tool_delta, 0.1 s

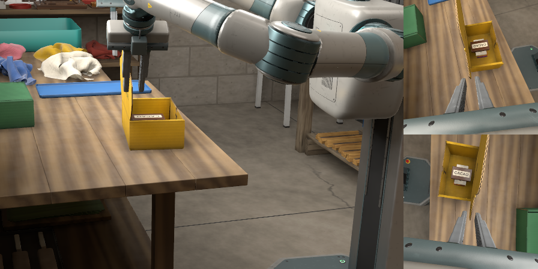R -208 351 1817, 2 98 -17, -98 -1 -20, 22. L -143 365 1496, -10 88 46, 98 1 19, 23. Base. Camera 549, 1 30 95, 100 -3 0

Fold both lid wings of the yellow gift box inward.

R500500525500500500492 L499499537499500501491 B500500500
